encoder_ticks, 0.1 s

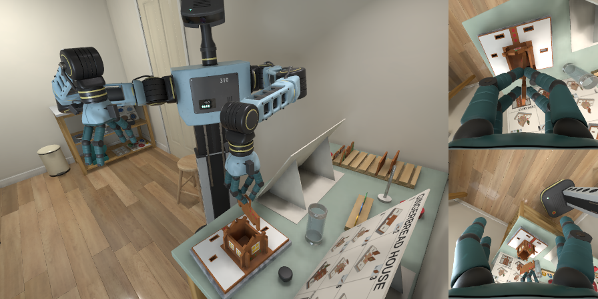R joints 109 81 -84 115 103 -111 -114, 383 -361 362, 0 0 -100, -86 50 0, 112, tips 19 -66 131, 19 66 131, -19 66 131, -19 -66 131. L joints 94 -1 -96 56 -83 88 156, 534 -37 227, -1 1 -100, -15 99 1, 0, tips 19 7 131, 19 -6 130, -19 -8 132, -19 11 131. Torso joints 806. Base. Camera 982 -178 606, -87 19 -45, 25 96 -8
3287,2971,1091,3353,3223,786,755,112,19,-66,131,19,66,131,-19,66,131,-19,-66,131,3120,2033,951,2683,1106,3044,3818,0,19,7,131,19,-6,130,-19,-8,132,-19,11,131,806,0,0,2048

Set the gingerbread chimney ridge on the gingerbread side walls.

3287,2970,1091,3353,3224,786,756,112,19,-66,131,19,66,131,-19,66,131,-19,-66,131,3090,1989,935,2633,1096,3014,3938,0,19,6,130,19,-3,129,-19,-2,129,-19,6,129,806,0,0,2048
